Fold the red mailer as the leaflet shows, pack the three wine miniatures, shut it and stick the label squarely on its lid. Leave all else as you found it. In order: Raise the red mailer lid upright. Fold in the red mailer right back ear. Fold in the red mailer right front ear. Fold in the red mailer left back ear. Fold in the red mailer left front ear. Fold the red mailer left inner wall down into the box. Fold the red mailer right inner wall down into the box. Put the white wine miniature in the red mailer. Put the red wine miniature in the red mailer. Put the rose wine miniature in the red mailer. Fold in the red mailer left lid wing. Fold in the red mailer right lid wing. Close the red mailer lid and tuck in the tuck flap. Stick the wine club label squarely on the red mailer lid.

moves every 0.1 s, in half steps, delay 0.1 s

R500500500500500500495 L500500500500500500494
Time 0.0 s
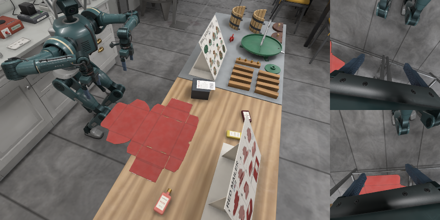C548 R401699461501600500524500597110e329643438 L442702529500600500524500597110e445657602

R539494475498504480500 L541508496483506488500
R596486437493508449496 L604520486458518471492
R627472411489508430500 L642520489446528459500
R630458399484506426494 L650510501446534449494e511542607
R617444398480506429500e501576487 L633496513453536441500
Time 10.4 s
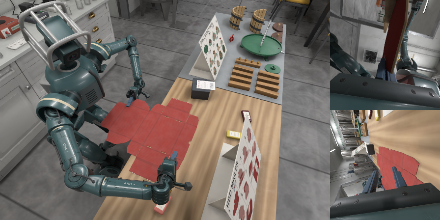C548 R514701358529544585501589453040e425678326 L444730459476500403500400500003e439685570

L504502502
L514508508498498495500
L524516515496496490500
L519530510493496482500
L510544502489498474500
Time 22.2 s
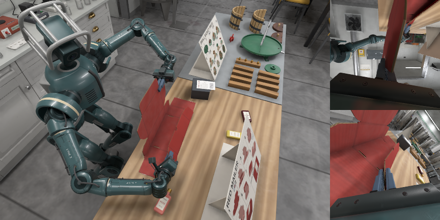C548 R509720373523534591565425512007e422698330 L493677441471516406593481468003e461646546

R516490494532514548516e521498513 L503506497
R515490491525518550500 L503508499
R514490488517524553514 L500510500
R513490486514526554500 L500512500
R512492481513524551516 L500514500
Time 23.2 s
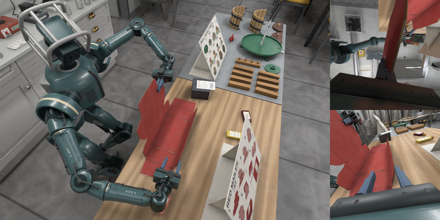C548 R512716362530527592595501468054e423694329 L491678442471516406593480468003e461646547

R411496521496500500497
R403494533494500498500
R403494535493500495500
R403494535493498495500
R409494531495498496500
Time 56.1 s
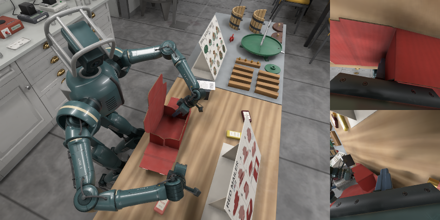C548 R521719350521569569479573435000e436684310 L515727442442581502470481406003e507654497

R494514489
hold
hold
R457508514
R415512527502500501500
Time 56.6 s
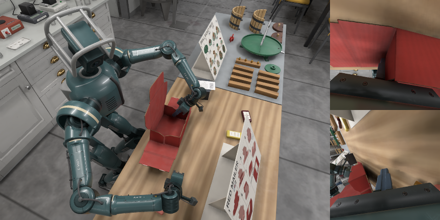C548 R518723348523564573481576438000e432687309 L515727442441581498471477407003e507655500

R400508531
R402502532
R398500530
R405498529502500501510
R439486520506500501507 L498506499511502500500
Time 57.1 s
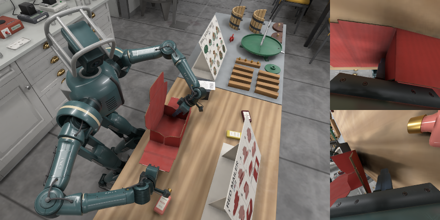C548 R491724356523564573481576438000e408677304 L515727442441581498471477407003e507655500

R479474508512500498509 L498506499523502497500
R497470503512500497500 L496506498530500495500
R497466507512500497513 L496506498528500495500
R504454526515498495500 L498508499521500496500
R514446545518500494518
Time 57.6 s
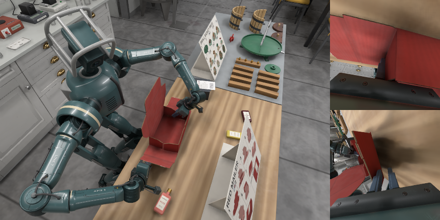C548 R485716359525556579483583446020e399670304 L514727442445582514470496405003e507653492

R516454548512500497500
R514472543504500500520
R515484541
R514490543500500500516
R517496553497498501500
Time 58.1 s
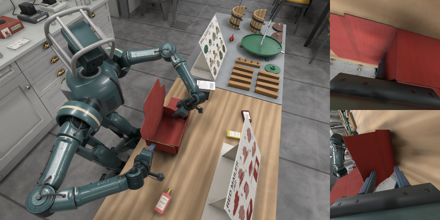C548 R489707372526550582485586452054e403673304 L514726442445582516470499405003e507652490

R518504560491496505500e556528502
R519514567485490511500
R520520565476488516500
R514518543469486522500
R508512521463484526500
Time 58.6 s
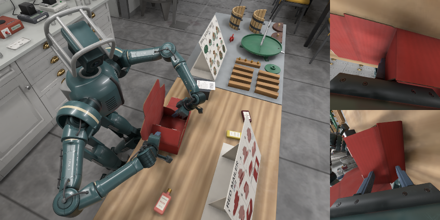C548 R494709387517561578482579442059e421681305 L514727442445582517470499405003e507652490

R505512509461484529500
R503512503463486530500
R503512503463488530500
R501512503463488532500
R502514501464490535500
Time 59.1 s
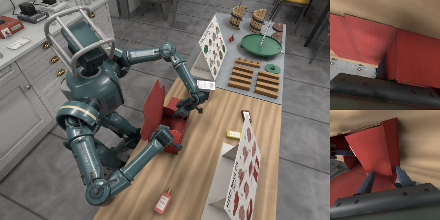C548 R495711391488583554474550417060e446681314 L514727442445582517470500405003e507652489

R502514501464492535500
R502512501464496535500
R503514499464498533492e559472551
R500526496474498530500e542474540
R499534493485498526478e529484530
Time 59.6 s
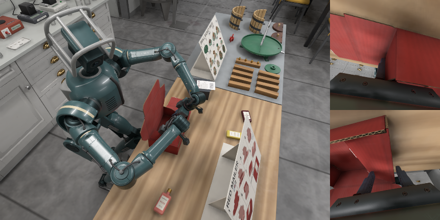C548 R496715391455587521470507405055e465676327 L514727442445582517470500405003e507652489

R497540488495498517500e511492511
R497540486501500507490e497498497
R497530488506500501485e491504490
R496516490510500498476
R498508490510500496500
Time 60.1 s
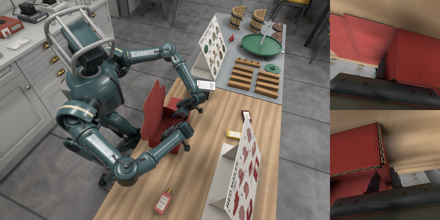C548 R495723389446582519470502405027e468674330 L514727442445582517470500405003e507652489

R498510490508500497490
R497510492505500498490
R499510493505500498491
R498508495504500500491
R498508495502500501492
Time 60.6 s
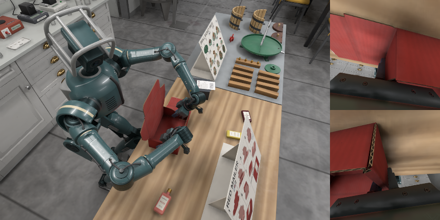C548 R494723387448581526471512405015e464675326 L514727442445582517470500405003e507652489

R498508495495500502493
R499508493488500503493
R497508492483500504493
R498508490483500504494
R499506493488500503495
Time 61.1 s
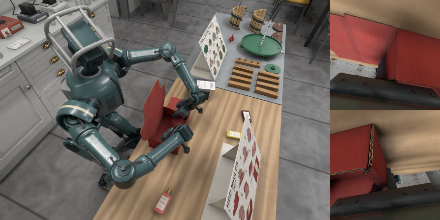C548 R494723387446582521470504405010e465674328 L515727442445582517470500405003e507652489

R499506493493498501495
R498506495497498501495
hold
R498506495498498499509
R495506496
hold
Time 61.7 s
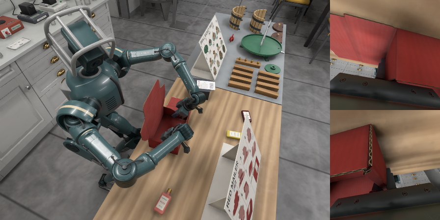C548 R494723387446582518469501405009e466674328 L514727442446582517470500405003e507652489

R493504497499500502500
R491504496
R493512497
R495522496
R495530496497498501509
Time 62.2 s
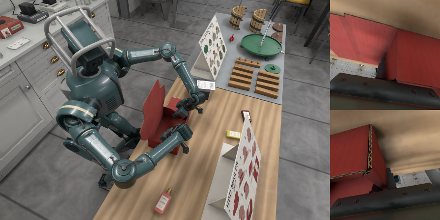C548 R493724387446582519469501405010e466674328 L514727441446582517469500405003e507652489

R496530494
R495526496
hold
hold
hold
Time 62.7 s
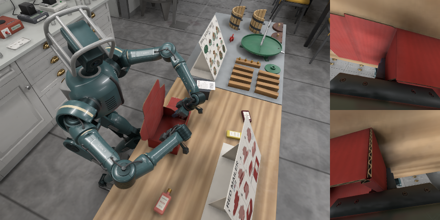C548 R494726386449584518469501405010e466675328 L514727441446582517469500405003e507652489

hold
R493528497
R493536497
R491536496
R490530498
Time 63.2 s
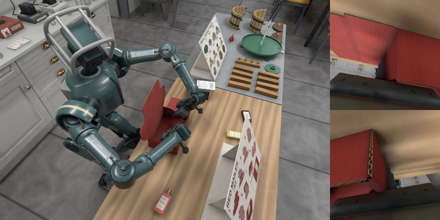C548 R494727386451585517469501405010e466675328 L514727442446582517469500405003e507652489

R490514498
R489498500
R491496501
R493498501
hold
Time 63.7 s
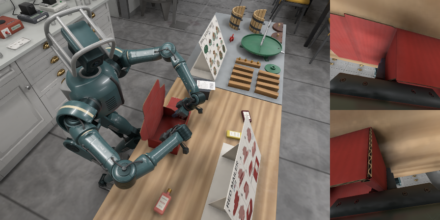C548 R494726387447583518469500405010e466675328 L514727441446582517469500405003e507652489

hold
R496502500501498503490
R496500498 L499508502500498500510
hold
hold
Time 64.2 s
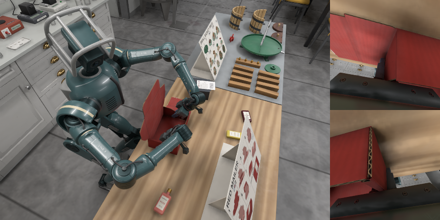C548 R493726387447583518469501405009e466675328 L514727441446582517469500405006e507652489

L498506504501500503500
L501504503501500503512
L506490501
L518472499501500503507
L534444491
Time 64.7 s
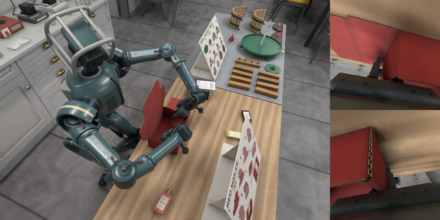C548 R493725386446582518469501405009e466675328 L515726442446583517469500405025e507652489

L549426486497500501500
R495502496 L560430482487498495500e491478481
R492502488 L566448478471494486493e495482507
R488502477502502501500 L576472474447490475500e499490554
R485500470504504502500 L586490471425486466491
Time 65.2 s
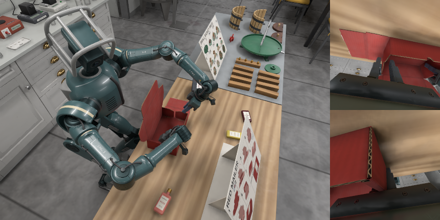C548 R492726384447583518470501405009e465675327 L531709437452588502472487405021e505648486

R482500466504506502500 L589496470417484460500
R481500464506506501500 L582500472420484464494
R478502454514504497500 L552524485438490482500
R472502443525506493500 L519552497458498502492
R470502437527508492500 L504566502467504512500
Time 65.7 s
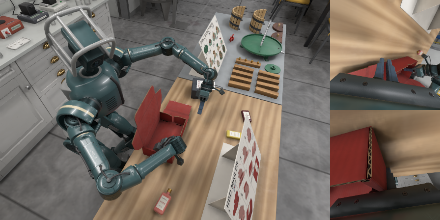C548 R487725373450582527466509407009e454675318 L550712431477577441472437428004e506656510

R470500442525506493500 L499562502469504511500
R483500464516504498500 L501542503482502507500
hold
hold
hold
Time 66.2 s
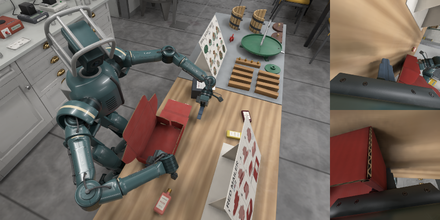C548 R482725363455580540463524410009e439676309 L550722432471564429475423441000e506671512

L460506518
L420512535
Re500502500 L404508542e462480595
L402502541e456478588
Re502496501 L402500541e453484580
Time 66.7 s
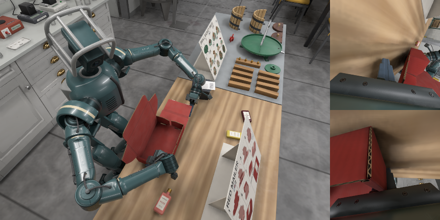C548 R482725363455580540463524410009e439676309 L533724438471564429476424440000e501668527

R500502500499500502500 L409498540500502500510e456490568
R502504501489500506500 L442486525495502502507e468496545
R501504503478500510500 L475476509490500504509e482502523
R503504503473500512500 L491472501489500506500
R501502503473500512500 L493466497489502506514
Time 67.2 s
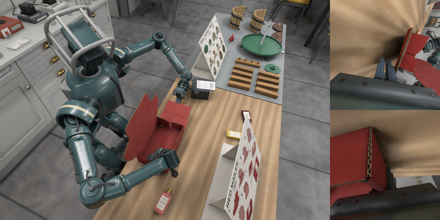C548 R482725363452582531462512408009e442674311 L517721445470560426477420444008e491666543

R501502503482500512500 L488452477484502506500
R499502502491500507500 L481446457483500508518
L480456455490500504500
L482472460497500501520
L484482461
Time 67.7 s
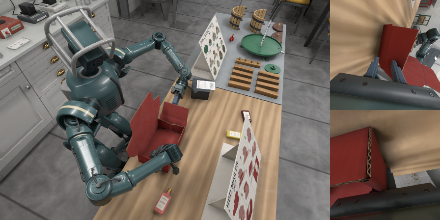C548 R482725364448583522462501407009e447674313 L513709437467550420481414453039e491666542

L481488457500500500517
L478496449502502501500
L475504442507504499500
L472514434519508497500e538460427
L471520435528512497500
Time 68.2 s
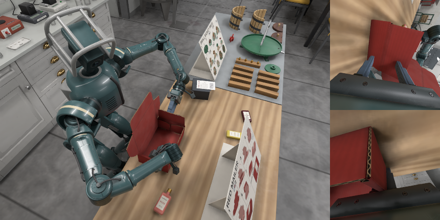C548 R482726364448583521462500407009e447674313 L507708423465554423479416450060e497663534

L482516455538514497500
L492512479544514499500
L496512490546514500500
L496512494548514501500
L496512494548514501500
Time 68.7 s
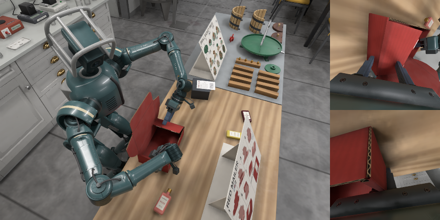C548 R482726364448583521462500407009e447674313 L503711415458578454470440426060e504648510

L498512495548512501500
L497512497549510503500
L497514497549508503500
L498516499549506501500
L500516500549504503492
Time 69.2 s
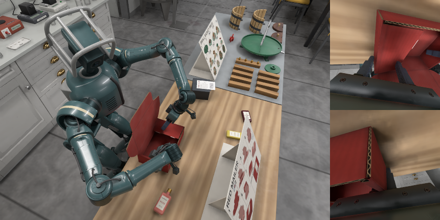C548 R482726364448583521462500407009e447674313 L503714413453588497463477410060e503642484

L501526503540502508500
L503536508528502510483
L504542510516500509500
L504542510504500506490
L502532510496502505484
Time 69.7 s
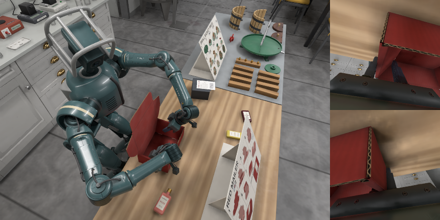C548 R482726364448583521462500408009e447674313 L504721415448582522462501407036e501650466

L502518510491500505490
L501510507489500506490
L503510508489500506490
L503508508490500504490
L501508507492500503490
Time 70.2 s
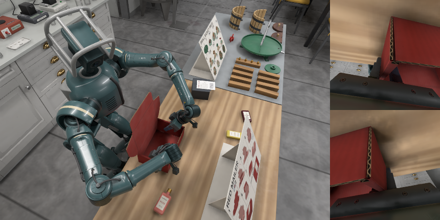C548 R482726364448583521462500408009e447674313 L505723417444581516462491408021e503653470

L502508505495500502490e502496510
L502506505497500501491
L502508505503500497492
L502506505511500494492
L502506505516500494492
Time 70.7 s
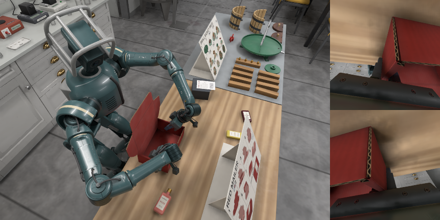C548 R482726364448583521462500408009e447674313 L505723417444581515462490408016e504652472

L502508505516500494493
L500506504510500496494
L499506502503500497495
L499506502501502498495
hold
L499506502498502499509
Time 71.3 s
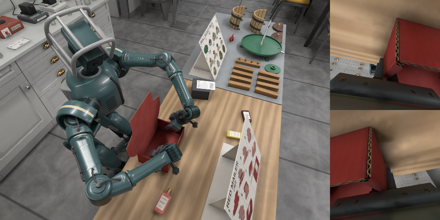C548 R482726364448583521462500408009e447674313 L505723418447582522462500407009e502651467

L497506503
L496506505500500500500
L494506504
L493508506
L494514504
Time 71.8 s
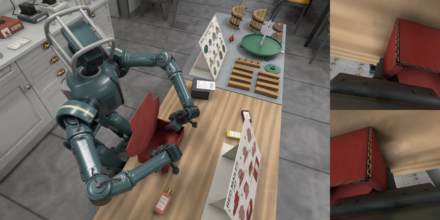C548 R482726364448583521462500407009e447674313 L505724418447582522463500407010e502651468

L496522505500500500509
L497530503
L498532504
L496528505500502504500
hold
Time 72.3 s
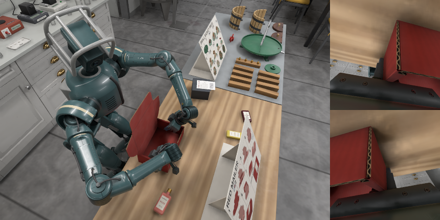C548 R482726364448583521462500407009e447674313 L504726418450584521463501407010e502651469

L493524506
hold
hold
hold
R503510499501502503509 L493530506
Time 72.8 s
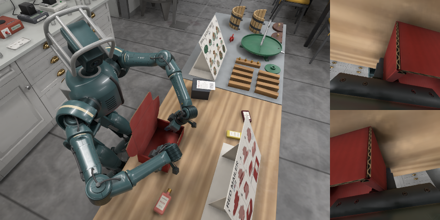C548 R482726364448583521462500407009e447674313 L505726418451585520463500407010e502651469

R503518499 L493536506
R503520499
L491532505e507538499
R500510500 L490514502e507534503
R500502500 L490498502
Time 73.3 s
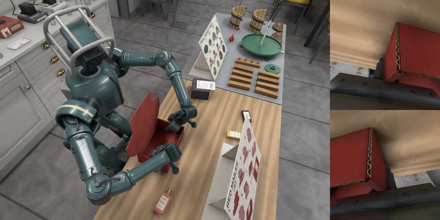C548 R482726364449584521462500407010e447674313 L505727418452585520463500407010e503651469

L490498502
R500502500
L496504500
L496504500
R500504500502502505510 L496504500501500503510
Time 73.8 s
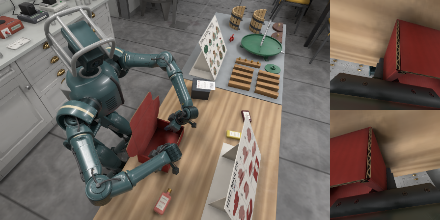C548 R482726364449583521462500407010e447674313 L504726419448583521463500407010e503653470

L496504500501500503509
hold
hold
R500504500501500503504 L497504501499502502505
R496494498501498503500 L496496500
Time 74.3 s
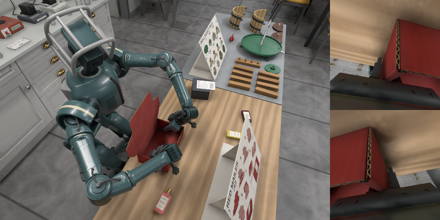C548 R482726364448583522462500408020e447674313 L504725419448582521463501407019e503653469

R496480498499498502503 L498482499499500502504
R511460494497498497500 L520452493496498494500
R529442488496498490503 L545428486493498486506
R539434484495498487500 L555424489492500479500
R542434477494500484509e505450504 L555432504489502474513
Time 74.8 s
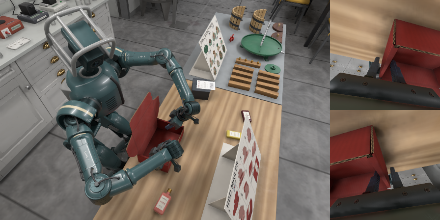C548 R485717363451585520463500407030e447671313 L508716417452586519464500407034e502648470

R531446459490500476500e482448492 L561450537486500466500
R511462439487500469512 L559468566483498458510
R499474426485500463500 L538482584488494467500
R495478424486500461500 L513488592493490482500
R495488450490500476500 L494496595497486492500e479468600
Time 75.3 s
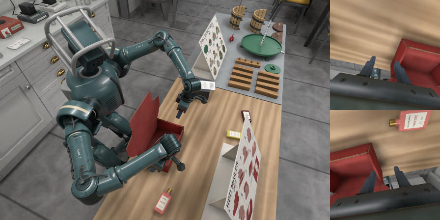C548 R491704349474596510463500407050e439662310 L522704429480598508465500406052e499632489

L484498600499484497505e473474593
L481500601502482501500e477494599
L481500601502482501503e478512604
L482500599500482500500e474524606
L482500599500482500503e467530603
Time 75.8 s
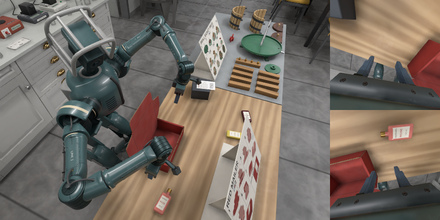C548 R490702343484598506463500407050e432662307 L518703456483599503480500402060e493628517

L481500601502482501500e461538601
L481500601502482501503e455544596
L482498599502484501500e448548591
L481498601502484501503e444556585
L481500601502482501500e437554576
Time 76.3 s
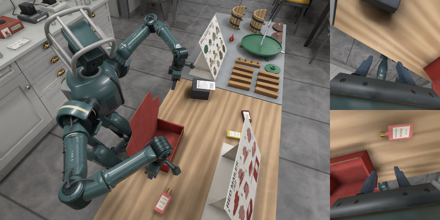C548 R490702343484598506463500407050e433662307 L513703484483599500497500400066e481639545

L481500601502482501503e433550565
L481498601502482501500e429552559
L480498602502482501503
L480500602502482501500
L483500595502484501500
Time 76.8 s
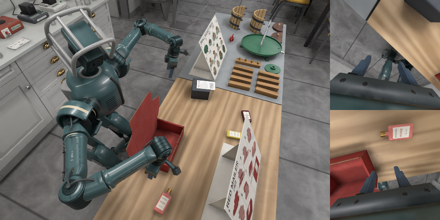C548 R490702343484598506463500407050e433662307 L507703511483599497514500401075e462655563

L490500559502490501500
hold
L502498501
hold
hold
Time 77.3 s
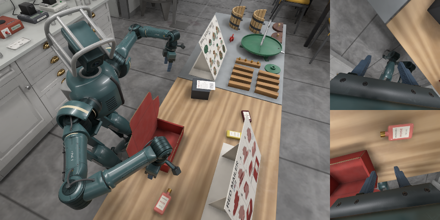C548 R490702343484598506463500407050e433662307 L504703524483599496522500402075e454664568

hold
B500500498
B500501492
B500503483
B499505473
B499506464
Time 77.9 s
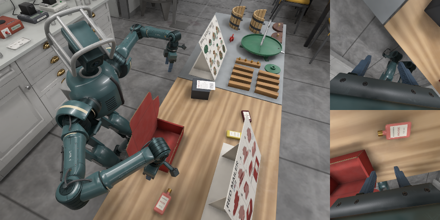C548 R488702341484598507461500408050e429662307 L507703522483598497519501402075e457664567

B499507456
B500509449
B500510442
B499511436
B499511432
